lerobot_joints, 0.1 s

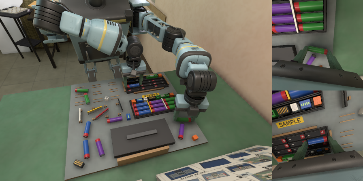R joints 147 -8 -115 87 -61 65 86, 440 100 39, 0 0 -100, -7 -100 0, 69. L joints 121 15 -86 33 87 -92 -2, 706 240 35, 0 0 -100, 35 94 0, 64. Torso joints 343. Base. Camera 970 -78 546, -66 24 -71, 32 95 3
{"right_j1.pos": 146.7, "right_j2.pos": -7.8, "right_j3.pos": -115.4, "right_j4.pos": 86.8, "right_j5.pos": -60.7, "right_j6.pos": 65.3, "right_j7.pos": 86.3, "right_grip.pos": 63, "left_j1.pos": 121.2, "left_j2.pos": 14.9, "left_j3.pos": -86.1, "left_j4.pos": 33.2, "left_j5.pos": 86.8, "left_j6.pos": -91.8, "left_j7.pos": -2.3, "left_grip.pos": 58, "t1.pos": 342.8, "forward.pos": 0.0, "left.pos": 0.0, "turn_left.pos": 0.0}

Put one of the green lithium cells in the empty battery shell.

{"right_j1.pos": 147.6, "right_j2.pos": -6.1, "right_j3.pos": -114.2, "right_j4.pos": 87.0, "right_j5.pos": -60.1, "right_j6.pos": 67.1, "right_j7.pos": 83.2, "right_grip.pos": 63, "left_j1.pos": 122.6, "left_j2.pos": 15.5, "left_j3.pos": -85.5, "left_j4.pos": 34.5, "left_j5.pos": 86.8, "left_j6.pos": -93.5, "left_j7.pos": -2.6, "left_grip.pos": 57, "t1.pos": 342.8, "forward.pos": 0.0, "left.pos": 0.0, "turn_left.pos": 0.0}
